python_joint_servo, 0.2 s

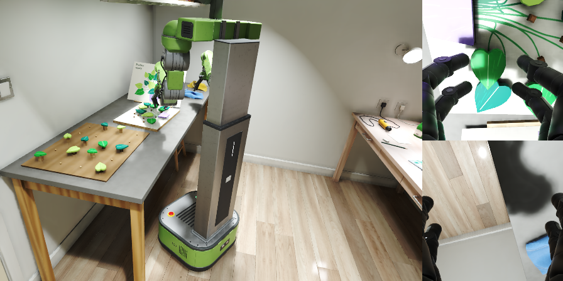R joints 35 -19 85 51 113 156 64, 410 -431 134, 0 1 -100, 97 24 0, 126, tips 18 -74 147, 18 74 147, -18 74 147, -18 -74 147. L joints -34 15 32 67 119 149 -2, 486 -76 71, 1 -1 -100, 91 42 1, 52, tips 18 34 147, 18 -34 147, -18 -33 146, -18 32 146. Torso joints 698. Base. Camera -816 1071 714, 53 -72 -45, -77 -63 10
right.servo_j([0.618, -0.340, 1.476, 0.886, 1.974, 2.727, 1.115])
right.gripper.move(0.126)
right.move_thumb(0.018, -0.074, 0.147)
right.move_index(0.018, 0.074, 0.147)
right.move_middle(-0.018, 0.074, 0.147)
right.move_ring(-0.018, -0.074, 0.147)
left.servo_j([-0.592, 0.256, 0.560, 1.174, 2.077, 2.601, -0.038])
left.gripper.move(0.052)
left.move_thumb(0.018, 0.034, 0.147)
left.move_index(0.018, -0.034, 0.147)
left.move_middle(-0.018, -0.033, 0.146)
left.move_ring(-0.018, 0.032, 0.146)
torso.move(0.698)
base.move(0.000, 0.000, 0.000)

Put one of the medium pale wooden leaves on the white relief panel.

right.servo_j([0.617, -0.342, 1.477, 0.887, 1.974, 2.727, 1.116])
left.servo_j([-0.511, 0.137, 0.681, 1.207, 2.002, 2.691, -0.151])
left.gripper.move(0.054)
left.move_thumb(0.018, 0.035, 0.147)
left.move_index(0.018, -0.035, 0.147)
left.move_middle(-0.018, -0.035, 0.147)
left.move_ring(-0.018, 0.035, 0.146)
